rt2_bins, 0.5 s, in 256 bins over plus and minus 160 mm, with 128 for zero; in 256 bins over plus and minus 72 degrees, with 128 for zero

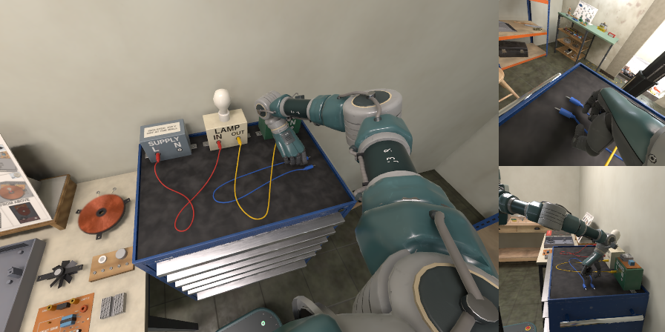R 502 -395 983, 1 -26 -96, -100 -5 1, 13, tips 17 27 106, 17 66 108, 6 44 74, -10 40 66, -21 39 59. Base. Head -25 52. Camera 123 -36 1568, 56 -26 -79, -42 -91 0

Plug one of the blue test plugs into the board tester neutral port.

0 128 116 126 128 128 128 221 128 128 128 128 128 128 128 128 128 128 128 128 128 128 128 128 128 128 128 128
